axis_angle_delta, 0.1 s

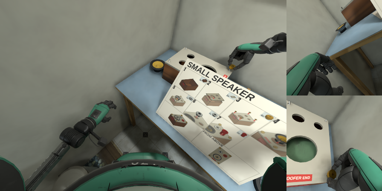R 546 -458 167, -1 -1 -100, 96 28 -1, 12, tips 15 27 124, 15 63 125, 6 45 65, -10 42 59, -21 41 53. L 369 166 -6, 39 -15 -91, -84 35 -41, 46, tips 15 -17 124, 21 -77 125, 4 -77 125, -13 -77 121, -27 -79 109. Base. Head 0 50. Camera 122 -10 528, 56 1 -83, 0 -100 -1

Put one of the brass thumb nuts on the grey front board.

right position: 0.0 0.1 -0.1; gripper: 0.0; thumb: 0.1 0.6 -0.1; index: 0.0 -0.6 -0.1; middle: 0.0 0.0 0.0; ring: 0.0 0.0 0.0; little: 0.0 0.0 0.0
left position: 0.0 0.0 0.0; gripper: 4.6; thumb: 0.0 0.0 0.0; index: 0.0 -0.1 0.1; middle: 0.1 0.0 0.0; ring: 0.0 0.0 0.0; little: 0.0 0.0 0.0
base: 0.0 0.0 0.0
